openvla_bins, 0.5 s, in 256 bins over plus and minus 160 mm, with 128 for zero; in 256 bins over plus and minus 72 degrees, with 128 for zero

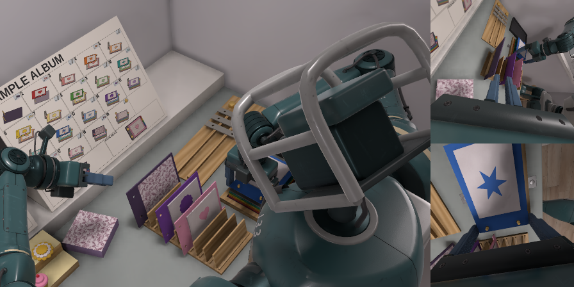R 83 115 1277, -1 70 71, 81 42 -41, 104. L -237 79 1132, 70 16 70, 71 -7 -70, 14. Base. Camera 1037, 0 -71 -70

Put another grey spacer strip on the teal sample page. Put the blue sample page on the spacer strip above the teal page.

128 134 134 128 128 128 255 128 128 128 128 128 128 31 128 128 128
